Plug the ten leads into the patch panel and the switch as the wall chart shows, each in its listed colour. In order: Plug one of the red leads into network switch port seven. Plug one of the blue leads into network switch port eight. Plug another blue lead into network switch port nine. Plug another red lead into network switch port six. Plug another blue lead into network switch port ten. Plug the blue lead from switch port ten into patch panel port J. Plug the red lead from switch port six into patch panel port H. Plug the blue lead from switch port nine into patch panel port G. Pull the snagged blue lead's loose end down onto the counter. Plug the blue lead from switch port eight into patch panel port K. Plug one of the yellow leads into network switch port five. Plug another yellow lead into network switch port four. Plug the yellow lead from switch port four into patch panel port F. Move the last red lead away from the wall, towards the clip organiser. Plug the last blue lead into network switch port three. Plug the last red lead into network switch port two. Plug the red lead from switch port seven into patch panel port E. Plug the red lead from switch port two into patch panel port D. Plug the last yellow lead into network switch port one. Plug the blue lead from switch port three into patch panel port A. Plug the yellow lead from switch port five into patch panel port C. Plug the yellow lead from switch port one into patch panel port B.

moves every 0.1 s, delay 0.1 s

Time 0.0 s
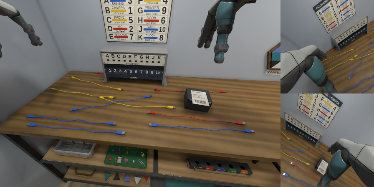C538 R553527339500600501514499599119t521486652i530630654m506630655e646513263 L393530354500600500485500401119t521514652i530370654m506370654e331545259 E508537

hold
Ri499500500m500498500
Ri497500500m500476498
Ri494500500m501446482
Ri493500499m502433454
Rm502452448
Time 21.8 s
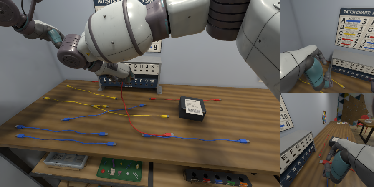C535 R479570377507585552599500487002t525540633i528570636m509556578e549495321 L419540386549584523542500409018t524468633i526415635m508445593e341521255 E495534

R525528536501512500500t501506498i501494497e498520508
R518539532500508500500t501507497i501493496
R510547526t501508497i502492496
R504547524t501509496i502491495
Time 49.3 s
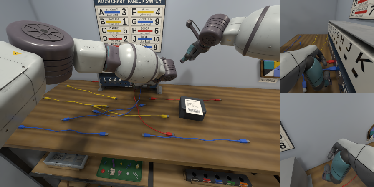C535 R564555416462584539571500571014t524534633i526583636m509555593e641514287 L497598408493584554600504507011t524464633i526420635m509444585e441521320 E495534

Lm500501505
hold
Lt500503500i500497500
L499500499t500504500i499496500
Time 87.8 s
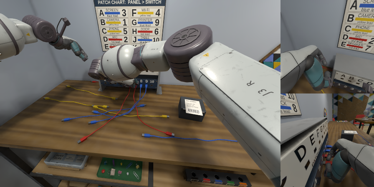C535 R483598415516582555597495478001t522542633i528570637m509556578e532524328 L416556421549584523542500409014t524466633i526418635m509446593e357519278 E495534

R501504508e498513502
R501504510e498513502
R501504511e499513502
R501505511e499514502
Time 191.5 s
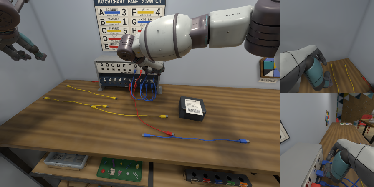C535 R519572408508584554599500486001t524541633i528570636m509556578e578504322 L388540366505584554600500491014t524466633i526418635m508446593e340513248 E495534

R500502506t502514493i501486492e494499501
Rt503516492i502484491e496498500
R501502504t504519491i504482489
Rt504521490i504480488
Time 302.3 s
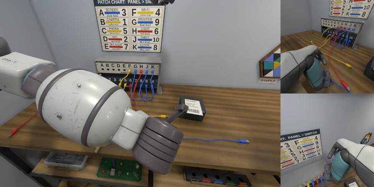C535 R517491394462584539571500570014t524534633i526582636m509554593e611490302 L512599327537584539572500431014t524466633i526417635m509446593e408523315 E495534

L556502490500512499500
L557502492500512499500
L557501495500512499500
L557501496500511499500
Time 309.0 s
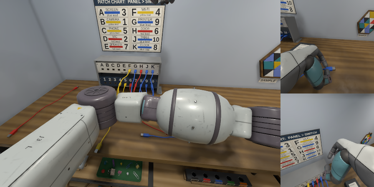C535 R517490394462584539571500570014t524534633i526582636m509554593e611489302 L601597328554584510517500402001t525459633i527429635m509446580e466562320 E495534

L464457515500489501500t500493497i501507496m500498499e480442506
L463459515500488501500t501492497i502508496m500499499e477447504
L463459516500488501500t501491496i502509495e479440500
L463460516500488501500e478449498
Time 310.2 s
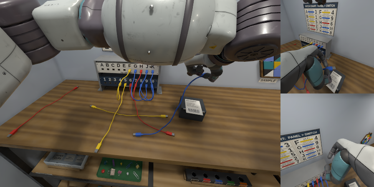C535 R517490394462584539571500570014t524534633i526582636m509554593e611489302 L553549349542584535563501422001t525458633i528429636m509444579e437507317 E495534

L448493523499486502500e469483489
L448501522500487502500e469478486
L448506521500487501500e469489489
L449511520500488501500t501492497i501509496e469502493
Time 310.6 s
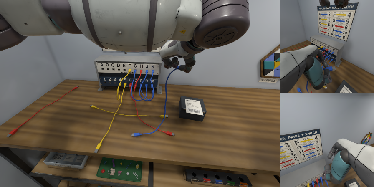C535 R517491394462584539571500570014t524534633i526582636m509554593e611489302 L532546358534584542576502435002t525458633i527429636m509444579e423499312 E495534

L449514521500488501500t501493497i501508496
L449515522500488501500t501494498i501507497
L449516522500488501500t501496498i501505497
L449516521500488501500t501495498
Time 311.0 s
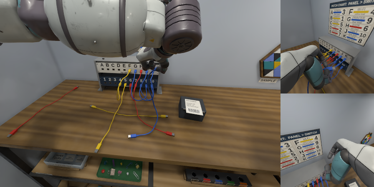C535 R517491394462584539571500570014t524534633i526582636m509554593e611489302 L510552367526585547586502449002t525459633i527429636m509444579e411501309 E495534

L449515521500488501500
L449515521500488501500
L449515522500488501500t500495499
L449516522500488500500e477508491
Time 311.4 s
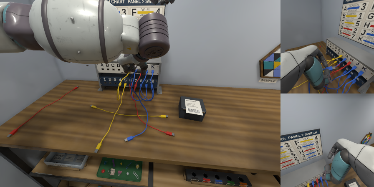C535 R517491394462584539571500570014t524534633i526582636m509554593e611489302 L489558376517585550593503463002t525459633i527429636m509444579e399506307 E495534

L449515522500488500500
L449515521500488501500t501495498
L450518522499488501500
L452522523500488501500
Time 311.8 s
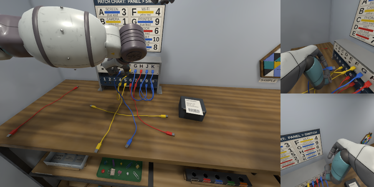C535 R517490394462584539571500570014t524534633i526582636m509554593e611489302 L468564384509585552598503479002t525459634i527429636m509444579e390510303 E495534

L458529523500490501500t500494497i501506497
L464536523500491500500t500493497i501507497
L476543523500494500500t501492497i502508496
L489550523t501491496i502509495
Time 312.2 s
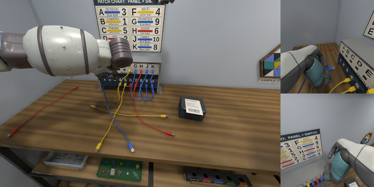C535 R517490394462584539571500570014t524534633i526582636m509554593e611489302 L451577394501585552600503493002t525459633i527429636m509444579e385517302 E495534

L500549525501499501500t501490496i502510495e514524513
L504541530e520520515
L505529532e520514513
L505517528
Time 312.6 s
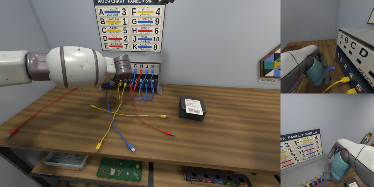C535 R517490394462584539571500570014t524534633i526582636m509554593e611489302 L450595405499585552600504495002t525459633i527429636m509444579e389527307 E495534

L504507519
hold
hold
L501499500t501493497i501507496
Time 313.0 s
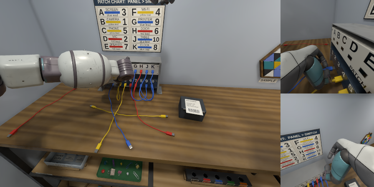C535 R517491394462584539571500570014t524534633i526582636m509554593e611489302 L450599411499585552600504495002t525459633i527429636m509444579e395530310 E495534

Lt500496498i500505497
hold
hold
Li501505498
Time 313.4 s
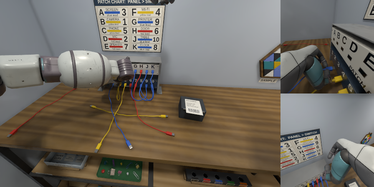C535 R517491394462584539571500570014t524534633i526582636m509554593e611489302 L451598411500585553600504495002t525459633i527429635m509444579e395530310 E495534

hold
L501500502499502500500
L501501505498504501500
L501501504
L501501502500502500500
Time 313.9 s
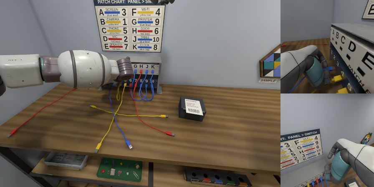C535 R517491394462584539571500570014t524534633i526582636m509554593e611489302 L451599412501586551600504492002t525459633i527429636m509444579e395530310 E495534

hold
hold
hold
hold
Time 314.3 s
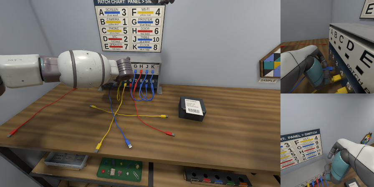C535 R517491394462584539571500570014t524534633i526582636m509554593e611489302 L451599413502586551599504490002t525459633i527429636m509444579e395530310 E495534

L499500501500499500500t500492497i501508496m500500501
L499500503t500489496i502510495
L500501505
L500501507
Lt501489495i502511494m500500499
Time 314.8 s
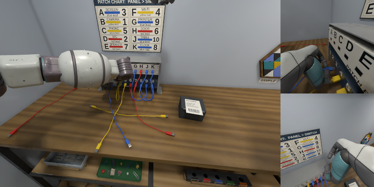C535 R517491394462584539571500570014t524534633i526582636m509554593e611489302 L451599414501586551600504491002t524459633i527429636m509444579e395530310 E495534

L500500503t502488495i502512494
Lt503486493i502514492
Lt503484493i503516491
Lt504482491i504518489
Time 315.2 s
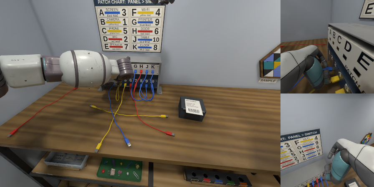C535 R517490394462584539571500570014t524534633i526582636m509554593e611489302 L451599415501586551599504491001t523458633i527429636m509444579e396531311 E495534

Lt504480490i504520488
Lt505478488i505522486
hold
hold
L500500499
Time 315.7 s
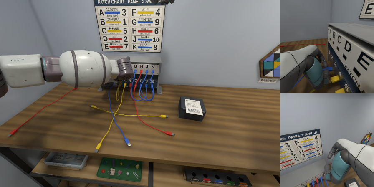C535 R517491394462584539571500570014t524534633i526582636m509554593e611489302 L451599415501586551599504491001t523458633i527429636m509444579e396531311 E495534

L500500496
Lt504479489i504520487
Lt503483492i503517490m500499499
Lt502487494i502513493m500499498
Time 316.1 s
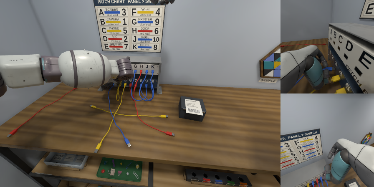C535 R517491394462584539571500570014t524534633i526582636m509554593e611489302 L451599413501586552600504491001t523458633i528429636m509444579e395530310 E495534

Lt501489495i500511494
Lm500501500
hold
hold
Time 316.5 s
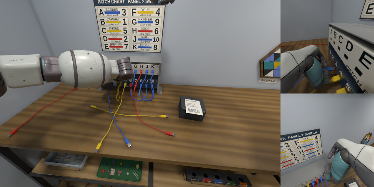C535 R517491394462584539571500570014t524534633i526582636m509554593e611489302 L451599413501586551600504491001t523458633i527430636m509444577e395530310 E495534

L498502498501499500500
L497504497502498500500
L498504498502498500500
L499502499t502487494i502512493m500500501
Lt503485493i503514492
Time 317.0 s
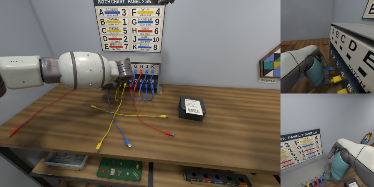C535 R517491394462584539571500570014t524534633i526582636m509554593e611489302 L450600413500585553600504493001t523458633i527430636m509444577e395531310 E495534

Lt503483492i504516491
Lt503481491i504518489
Lt503479489i504520487
Lt504477488i505522486
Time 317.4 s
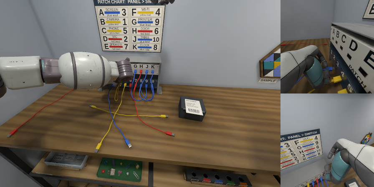C535 R517491394462584539571500570014t524534633i526582636m509554593e611489302 L450600413500585553600504493001t523458634i527430636m509444578e394531310 E495534

hold
hold
L501500502500500501500
L501500504499501501500
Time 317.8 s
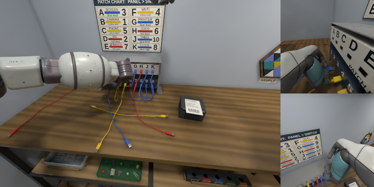C535 R517491394462584539571500570014t524534633i526582636m509554593e611489302 L450600413500585553600504493001t524458634i527430636m509444578e394531310 E495534

L501500506499501501500t503478489i504521487
L500500508t503482491i504518489
Lt503480490i504520488
Lt504478488i504522486
